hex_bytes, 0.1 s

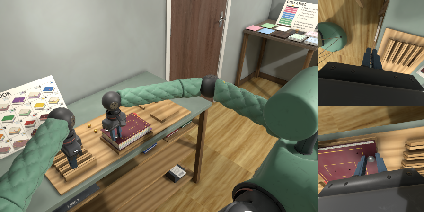R -214 839 968, 0 100 0, -64 0 -77, 28. L -328 729 684, 0 100 1, -70 -1 72, 6. Base. Camera 1733, 0 56 83, 100 1 0

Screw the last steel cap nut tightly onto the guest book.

8008008007FB7F857CBF6800800800800800800EDB800800800
